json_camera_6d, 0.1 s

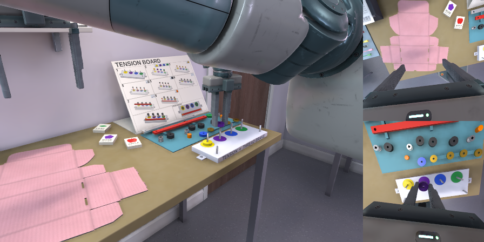R 137 3 846, 0 94 35, 90 -15 41, 32. L -292 -74 508, 0 94 35, 80 -21 56, 128. Base. Camera 380, 0 -94 -35
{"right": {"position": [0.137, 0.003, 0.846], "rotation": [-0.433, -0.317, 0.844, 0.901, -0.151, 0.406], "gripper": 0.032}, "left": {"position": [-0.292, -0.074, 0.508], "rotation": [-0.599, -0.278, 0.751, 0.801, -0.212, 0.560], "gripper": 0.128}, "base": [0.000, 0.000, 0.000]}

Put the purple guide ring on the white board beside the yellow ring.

{"right": {"position": [0.140, 0.006, 0.847], "rotation": [-0.420, -0.319, 0.850, 0.908, -0.147, 0.393], "gripper": 0.000}, "left": {"position": [-0.293, -0.073, 0.508], "rotation": [-0.599, -0.279, 0.750, 0.801, -0.211, 0.561], "gripper": 0.128}, "base": [0.000, 0.000, 0.000]}
